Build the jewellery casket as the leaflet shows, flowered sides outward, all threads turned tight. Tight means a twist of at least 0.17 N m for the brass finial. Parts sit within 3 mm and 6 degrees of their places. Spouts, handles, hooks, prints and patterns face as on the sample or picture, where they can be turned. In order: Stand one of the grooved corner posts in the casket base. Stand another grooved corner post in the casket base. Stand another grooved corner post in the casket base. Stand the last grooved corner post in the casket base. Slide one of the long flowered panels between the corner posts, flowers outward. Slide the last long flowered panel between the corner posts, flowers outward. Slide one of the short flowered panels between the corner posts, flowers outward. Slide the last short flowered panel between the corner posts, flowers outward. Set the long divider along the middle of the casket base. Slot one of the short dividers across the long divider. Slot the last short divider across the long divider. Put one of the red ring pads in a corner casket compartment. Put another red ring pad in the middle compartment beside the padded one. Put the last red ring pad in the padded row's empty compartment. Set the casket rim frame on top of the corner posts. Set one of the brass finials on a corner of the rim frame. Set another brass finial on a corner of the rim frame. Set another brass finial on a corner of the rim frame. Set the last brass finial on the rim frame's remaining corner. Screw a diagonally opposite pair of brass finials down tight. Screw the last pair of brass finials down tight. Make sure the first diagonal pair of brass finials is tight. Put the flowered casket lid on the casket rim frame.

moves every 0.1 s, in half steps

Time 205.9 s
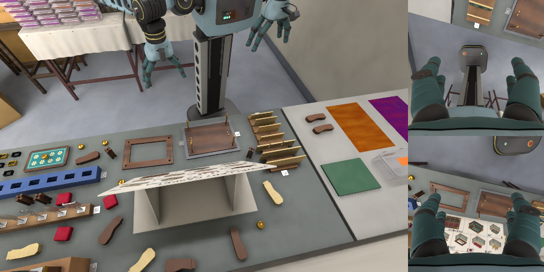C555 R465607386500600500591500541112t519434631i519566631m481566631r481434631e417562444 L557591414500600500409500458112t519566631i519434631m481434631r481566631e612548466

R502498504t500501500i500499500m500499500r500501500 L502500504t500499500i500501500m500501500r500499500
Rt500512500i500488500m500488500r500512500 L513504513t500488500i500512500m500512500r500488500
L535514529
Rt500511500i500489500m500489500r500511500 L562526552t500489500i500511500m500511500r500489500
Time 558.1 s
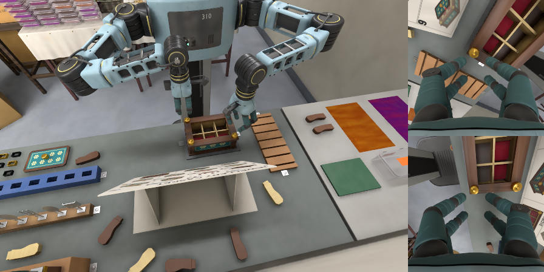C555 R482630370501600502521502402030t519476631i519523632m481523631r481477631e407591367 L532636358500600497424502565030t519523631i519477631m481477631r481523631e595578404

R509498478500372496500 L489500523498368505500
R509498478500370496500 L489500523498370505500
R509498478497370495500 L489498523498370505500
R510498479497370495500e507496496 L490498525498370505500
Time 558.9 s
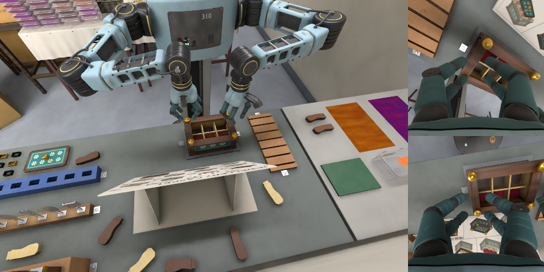C555 R486629362503600504599497516030t519476631i519523632m481523631r481477631e410591366 L529636366499600494433495425030t519523631i519477631m481477631r481523631e596577405

R510500479496372493500 L490500525498368510500
R509500478496372493500 L489500523498370510500e501494502
R509498478496372493500 L490498525499370512500
R509498478496372491500 L490498525501370511500
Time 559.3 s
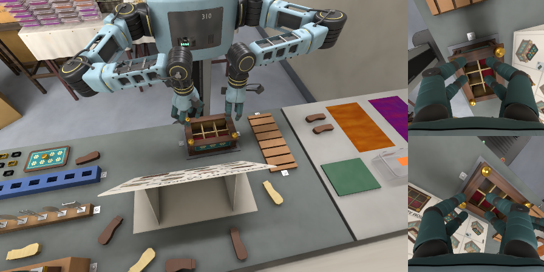C555 R487629358503600506560493580030t519476631i519523632m481523631r481477631e411591365 L527636369499600492505492400030t519523631i519477631m481477631r481523631e597576406

R509500478496372491500 L490500525501368511500
R510500479495370489500 L489502523501368511500
R510504479495370489500 L489504523499370512500
R509508478495372489500 L491506522499378512500e500502500
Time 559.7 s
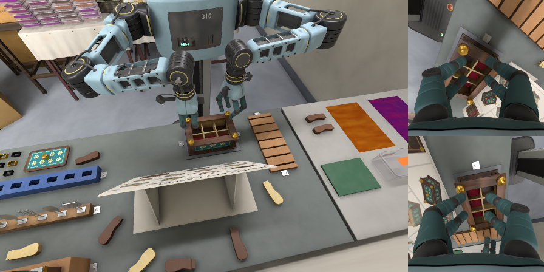C555 R489629354505600507488494599030t519476631i519523632m481523631r481477631e413591365 L525636373499600491574495433030t519523631i519477631m481477631r481523631e597577406

R507516479495374489500e510500497 L492512520499392512500e500502500
R508530480496386491500 L495522516500420509500
R507542483496402491500 L496530511501448506500
R504554491496432493500 L499524507
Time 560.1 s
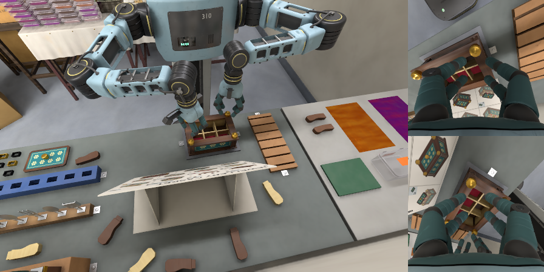C555 R491634350505600509428498569030t519476631i519523632m481523631r481477631e415592364 L524640376498599490598499479030t519523631i519477631m481477631r481523631e597578406

R502552495497462495500 L499512503
R500538500 L499504503500498500500
hold
hold
